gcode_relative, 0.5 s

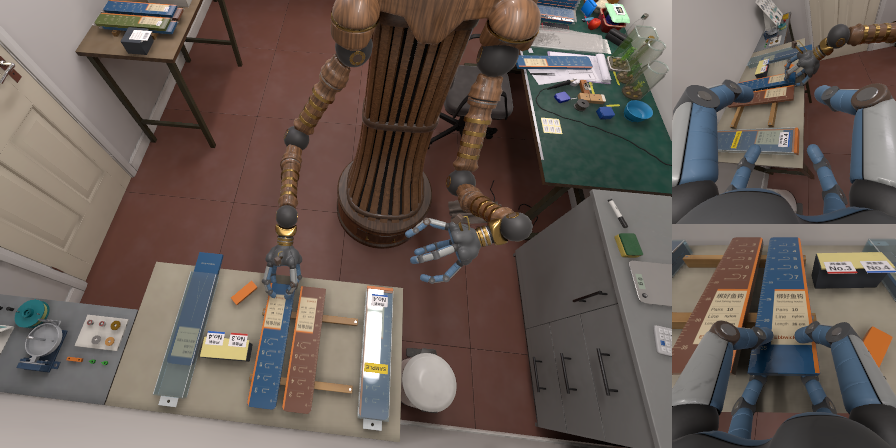R 836 -431 37, 85 0 -53, -38 -70 -60, 49, tips 0 -35 178, 34 0 178, 1 34 179, -34 0 179. L 742 16 295, 23 -87 -43, -83 -41 39, 120, tips 0 70 179, 69 0 179, 0 -69 179, -69 0 179. Base. Camera 1120 -207 1262, -43 -4 -90, -10 100 0

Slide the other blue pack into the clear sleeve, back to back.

T1 G91 G1 X-0.3 Y0.4 Z0.0 A0.0 B0.0 C0.0 S41.0
T1 M100 (thumb) 0.0 3.3 -0.1
T1 M100 (index) -4.2 0.1 0.1
T1 M100 (middle) -0.2 -5.6 0.6
T1 M100 (ring) 5.1 -0.3 0.1
T2 G91 G1 X0.0 Y0.0 Z0.0 A0.0 B0.0 C0.0 S120.1
